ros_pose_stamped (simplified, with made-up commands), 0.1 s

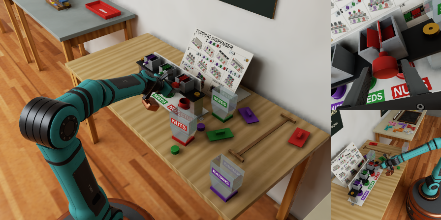R 623 283 164, 81 19 -55, 5 -96 -26, 49. Base. Camera -52 -683 1000, 41 65 -64, 83 -56 -4
pose: {position: {x: 0.6228, y: 0.2831, z: 0.1644}, orientation: {x: -0.880, y: 0.037, z: -0.456, w: 0.127}}
gripper: {position: 0.0486}
base: {forward: 0.0000, left: 0.0000, turn_left: 0.000}

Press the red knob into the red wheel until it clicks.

pose: {position: {x: 0.6229, y: 0.2832, z: 0.1642}, orientation: {x: -0.880, y: 0.037, z: -0.456, w: 0.127}}
gripper: {position: 0.0536}
base: {forward: -0.0001, left: 0.0000, turn_left: 0.000}
